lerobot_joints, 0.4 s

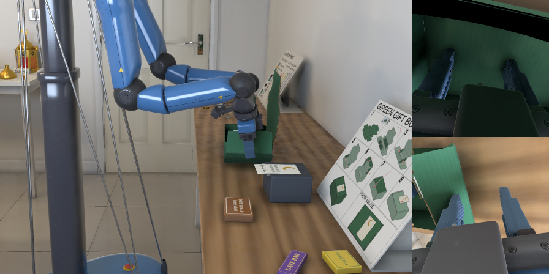R joints 15 0 103 24 -96 -1, 471 -229 882, 21 36 -91, -13 -91 -39, 52. L joints -25 20 69 0 -89 16, 510 20 815, 0 0 -100, -14 -99 0, 69. Torso joints 745. Base. Camera 170 -1616 1304, 11 96 -27, 99 -11 2
{"right_j1.pos": 15.3, "right_j2.pos": 0.5, "right_j3.pos": 102.9, "right_j4.pos": 23.8, "right_j5.pos": -95.9, "right_j6.pos": -1.0, "right_grip.pos": 55, "left_j1.pos": -24.5, "left_j2.pos": 19.5, "left_j3.pos": 69.5, "left_j4.pos": -0.1, "left_j5.pos": -88.9, "left_j6.pos": 16.4, "left_grip.pos": 74, "t1.pos": 745.0, "forward.pos": 0.0, "left.pos": 0.0, "turn_left.pos": 0.0}

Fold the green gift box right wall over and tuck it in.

{"right_j1.pos": 14.2, "right_j2.pos": -2.1, "right_j3.pos": 101.9, "right_j4.pos": 31.0, "right_j5.pos": -88.7, "right_j6.pos": 0.3, "right_grip.pos": 70, "left_j1.pos": -24.6, "left_j2.pos": 19.7, "left_j3.pos": 67.7, "left_j4.pos": -0.2, "left_j5.pos": -87.5, "left_j6.pos": 16.6, "left_grip.pos": 75, "t1.pos": 744.4, "forward.pos": 0.0, "left.pos": -0.2, "turn_left.pos": 0.0}
